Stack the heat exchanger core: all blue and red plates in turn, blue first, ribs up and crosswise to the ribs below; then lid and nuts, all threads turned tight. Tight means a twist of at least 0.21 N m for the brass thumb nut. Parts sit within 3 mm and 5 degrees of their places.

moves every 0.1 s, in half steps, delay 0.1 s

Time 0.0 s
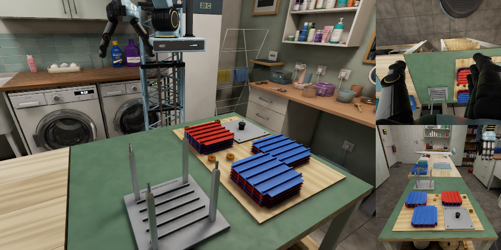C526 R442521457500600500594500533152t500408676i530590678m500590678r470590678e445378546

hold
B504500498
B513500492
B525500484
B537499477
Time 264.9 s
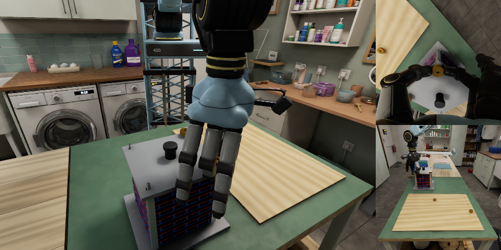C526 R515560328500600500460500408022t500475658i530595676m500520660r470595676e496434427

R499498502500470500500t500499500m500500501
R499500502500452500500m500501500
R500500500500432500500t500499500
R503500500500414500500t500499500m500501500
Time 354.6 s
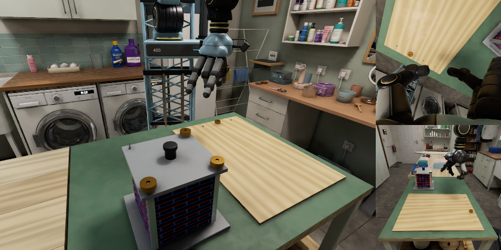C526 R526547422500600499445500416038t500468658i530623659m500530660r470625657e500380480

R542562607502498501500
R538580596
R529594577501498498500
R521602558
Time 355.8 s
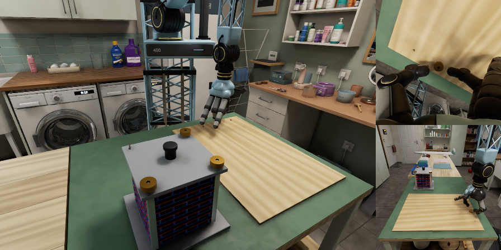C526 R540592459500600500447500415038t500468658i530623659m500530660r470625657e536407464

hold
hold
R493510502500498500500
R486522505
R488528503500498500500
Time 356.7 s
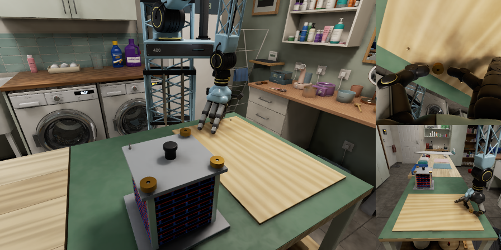C526 R538600460500600500449500414038t500468658i530623659m500530660r470625657e539415458

hold
R500500500
hold
hold
R500502500
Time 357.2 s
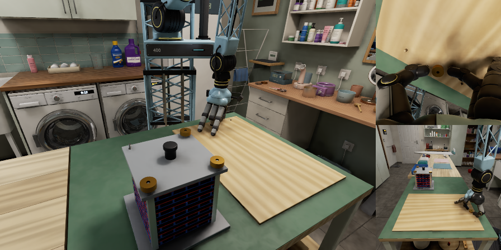C526 R538601460500600500449500414038t500468658i530623659m500530660r470625657e540416458

hold
R500502500
Rm500500501
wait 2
R500504500t500503500i500502498m500497501
Rt500505500m500496501
Rm500495501
R499502502t500504500m500495500
Rm500495500
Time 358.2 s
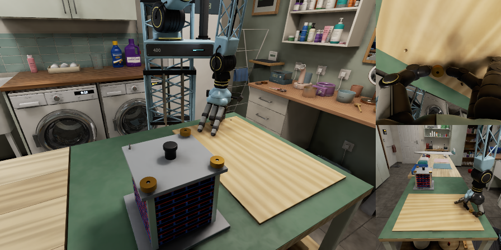C526 R538601460500600500449500414032t500471658i530622660m500527660r470625657e540416457

Rt500503500m500495500
Rm500499500
Rt500499500m500499500r500499501
Rt500501499i500500499m500496498r500495504
Rt500503498i500496504m500492497r500493506
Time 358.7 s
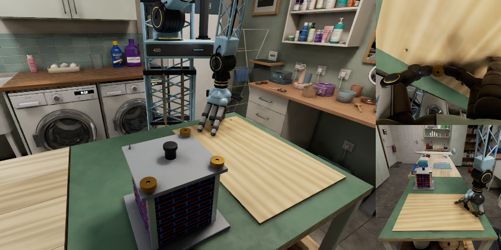C526 R538601460500600500449500414025t500474658i530622660m500522660r470625657e540416457

Ri500492506m500492497r500492506
Rt500505498i500491507m500492497r500492506
R500500500t500506498i500492506r500492506
R502498501i500492506r500492506
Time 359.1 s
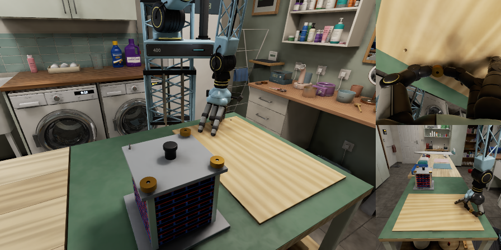C526 R538601460500600499449499414023t500474657i530619662m500520659r470618662e541416458

R500492503i500492506m500492497r500492505
R500484503i500492506r500492505
R500468500i500492505r500492505
R500452497i500494504r500492505
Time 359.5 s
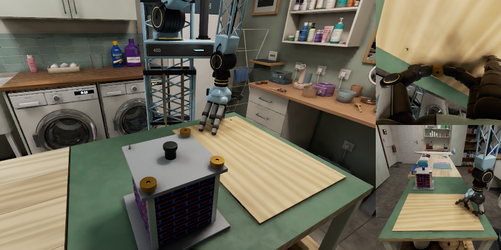C526 R538600460499600499449499414022t500475657i530613667m500521660r470611667e540414459

R495428494i500496502r500492505
R493408490502498501500i500495503r500492504
R489398482502496501500r500492504
R483396472500494500500i500496502r500494503
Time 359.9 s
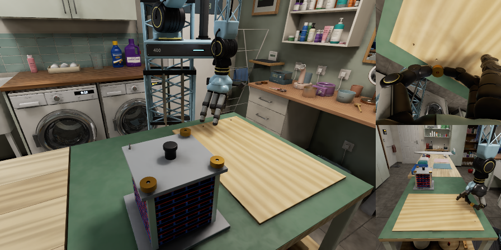C526 R537584459500600500449500414022t500475657i530604672m500521660r470601673e530400468

R474396458500492500500e400422550
R465398444502490501500e392434541
R455406426502490501500i500498501e406450539
R449420411503490500500e424466528
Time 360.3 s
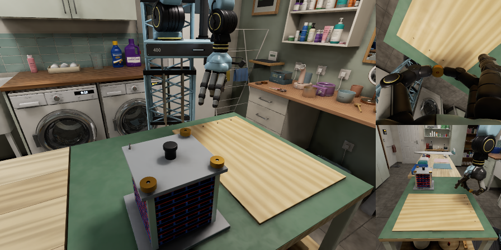C526 R532562450500600500454499411022t500475657i530600674m500521660r470595676e510383480

R445436403503490500500e437482507
R438452396500490500500e446494489
R435466391500490500500e452504474
R435476391500490500500e458514463
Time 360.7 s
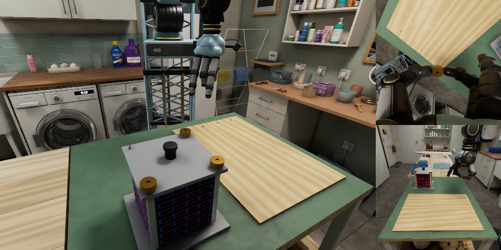C526 R521548433500600500460500408022t500475657i530599675m500521660r470595676e495378482

R433486389499490502500e462522454
R431494388499490502500
R431498388499490502500
R433500389500490500500
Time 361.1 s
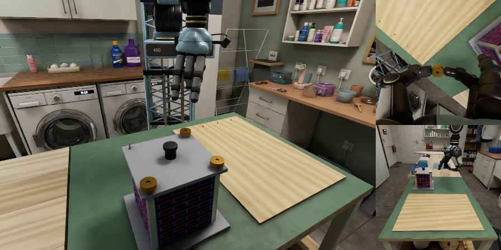C526 R507543409500600501468501405022t500475657i530599675m500521660r470595676e485382473

R433500389500490500500
R433500389497490500500
R433502389497492500500
R433502389
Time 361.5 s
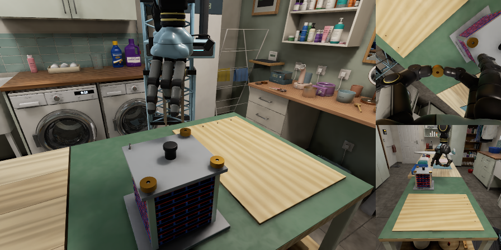C526 R490543382500600501476501403022t500475657i530599675m500521660r470595676e477390460

R433506387497498500500
R433510389
R440518400
R450526417
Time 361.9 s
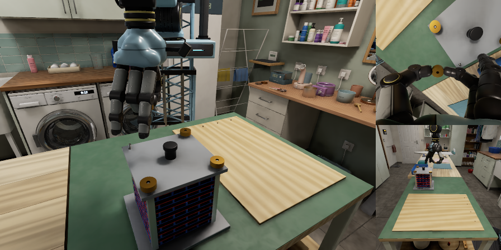C526 R475545358500600501479501402022t500475657i530599675m500521660r470595676e470403447

R465532441
R480532467
R492524487
R500514497
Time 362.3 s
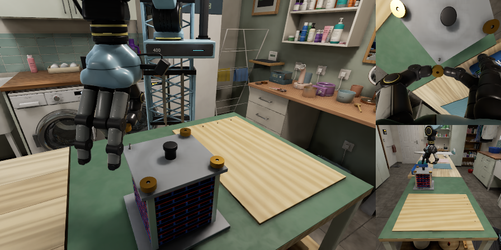C526 R467551344500600501479501402022t500475657i530599675m500521660r470595676e466414437

hold
R502502501
hold
hold
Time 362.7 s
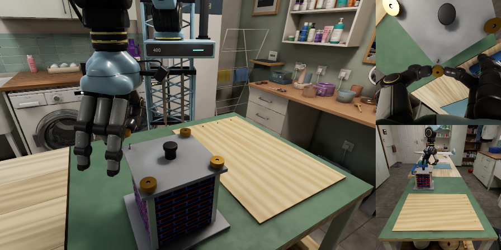C526 R467553343500600500479500402022t500475657i530599675m500521660r470595676e466415437

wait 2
R500502500
R503506500
R506508499
R506508499
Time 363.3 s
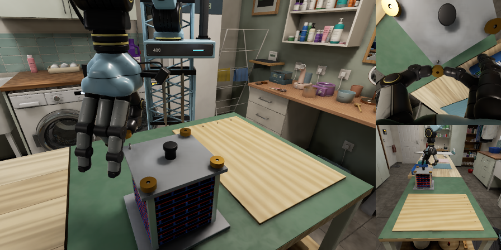C526 R467554343500600500479500402022t500475657i530599675m500521660r470595676e466416436

R504508501
R504508501
R506508499
R506508499
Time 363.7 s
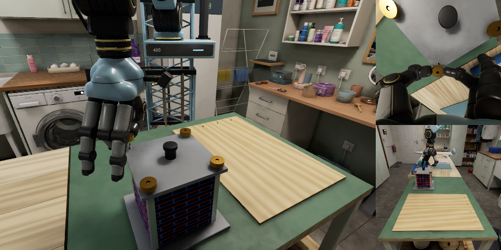C526 R468556343500600500479500402022t500475657i530599675m500521660r470595676e467417436

R503508500
R500508500
R500510500
R500510500
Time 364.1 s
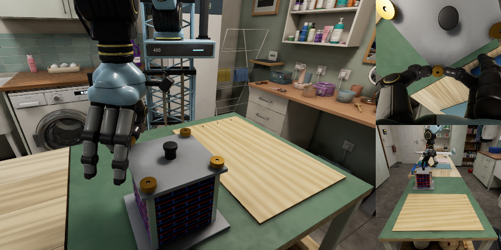C526 R469558343500600500479500402022t500475657i530599675m500521660r470595676e467418435

R500510500
R500510500
R499508502
R500500500
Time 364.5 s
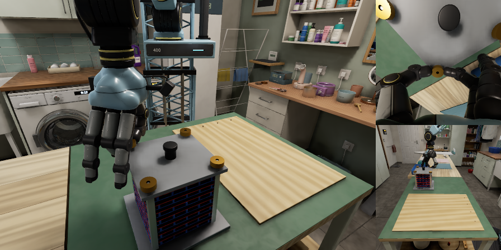C526 R469560343500600500479500402022t500475657i530599675m500520659r470595676e467419434

hold
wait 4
R499500502500530500500
R497500500500564500500t500505499i500498500m500490496
R499500502500584500500
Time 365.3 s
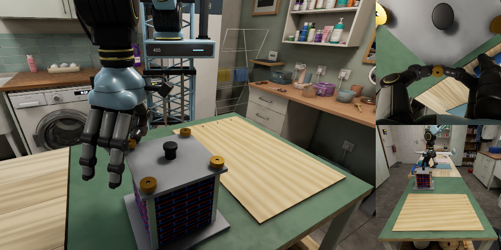C526 R469559343500600500464500407022t500475657i530599675m500520659r470595676e468419434

R499502502502592501500i500498501
R499502502502596501500t500505498i500498501
R499502502499596502500
R499500502499596502500
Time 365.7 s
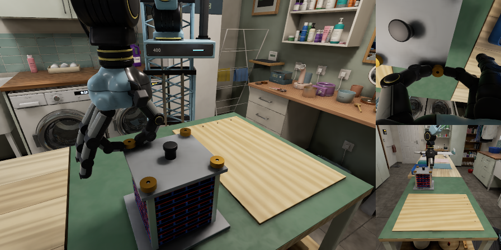C526 R468559343500600501412500452022t500475658i530596676m500520659r470595676e477419433

R498500503500596500500
R499502502500598500500
R499500502499598502500
R500500503500596503500
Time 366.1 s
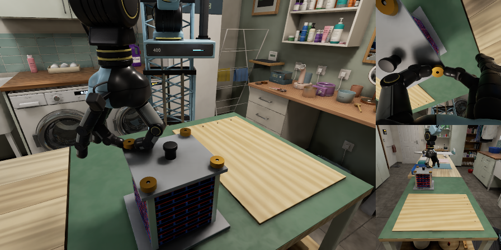C526 R468559343500600500403500524022t500475658i530595676m500520659r470595676e486420433

R500502503500596503500
R500502503499596502500
R500500503499596502500
R502502501500594500500
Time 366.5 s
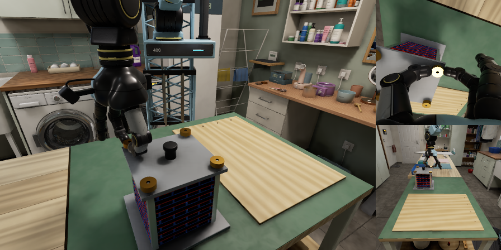C526 R468559344500600500444500583022t500475658i530595676m500520659r470595676e496423433

R502502501500592500500
R502500501502592501500
R500500500502590501500
R500502500499564502500
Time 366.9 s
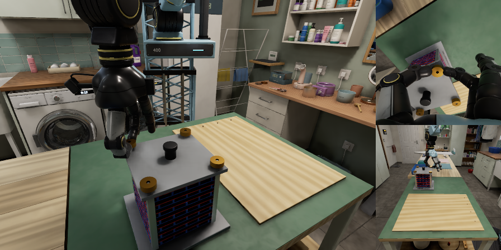C526 R469559344500600501512499599022t500475658i530595676m500520659r470595676e505427433

R500502500499528502500
hold
hold
R500500500500494500500m500492496
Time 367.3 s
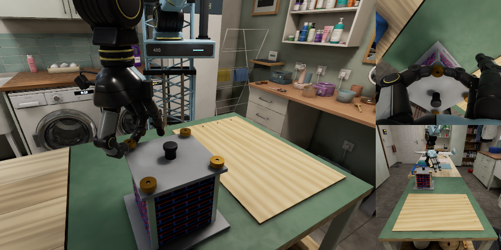C526 R469560344500600500532500595022t500475657i530595676m500520659r470595676e509428433

R500500500500486500500t500502499m500496498
R500502500500470500500t500499500m500499500
R500502500500454500500m500501500
R500500500501432498500t500499500
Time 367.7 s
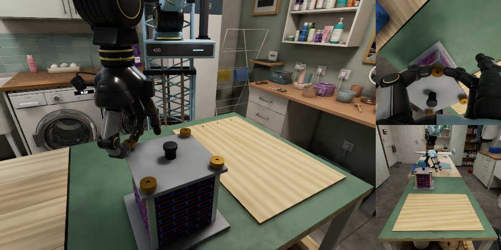C526 R469560344500600500516500599024t500474658i530595676m500521660r470595676e508428433

R500502500501414498500t500499500m500501500
R497500500500408500500t500498500m500501500
R500498500500406500500t500496500m500504500
R500498500498406499500m500503500
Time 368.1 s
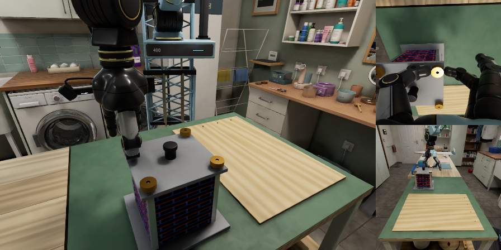C526 R468560344499600500454499589027t500472658i530595676m500522660r470595676e501424433

R498500499500406497500t500498500i500508496m500504500r500508496e449482501
R498498499501408498500t500501500i500517491r500517491
R500500500501406498500i500517490r500517490
R502500501500404500500i500516489r500516489
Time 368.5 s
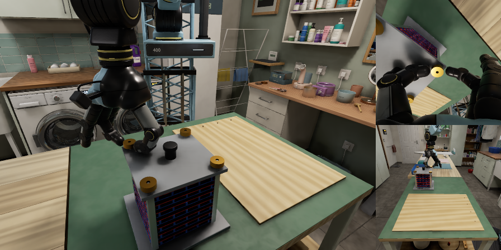C526 R468560344500600501407499537033t500470657i530607670m500526660r470607670e491421433

R500500500498404499500i500514489r500514489
R500498500500404497500i500511492r500511492
R498500499501402498500i500507495r500507495
R501500498501402498500
